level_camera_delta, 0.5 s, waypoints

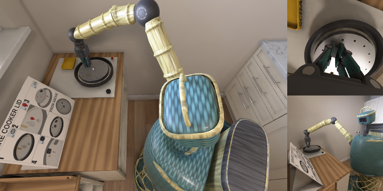R -402 780 793, 0 100 0, 100 0 3, 12. Base. Camera 1672, 1 84 55, 100 -1 0

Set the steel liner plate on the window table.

R499485501500500500488 B500500500
